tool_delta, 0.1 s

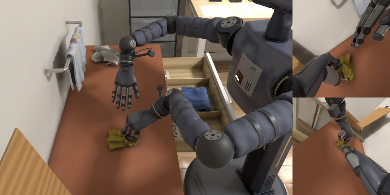R -70 750 917, 0 100 -7, -7 -7 -99, 30, tips 55 104 74, 27 144 97, 4 153 102, -18 145 97, -40 123 85. L -52 777 730, -25 97 -5, 94 26 20, 6, tips 14 -37 123, 22 -57 126, 3 -58 126, -12 -51 122, -28 -52 110. Base. Camera 1550, 0 63 77, 100 0 0

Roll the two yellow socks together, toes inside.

R500500500t500500500i500500500m500500500r500499500l500500500 L500498505502500500494t502486496i499512496m501508496r500501500l500502500 B500500500
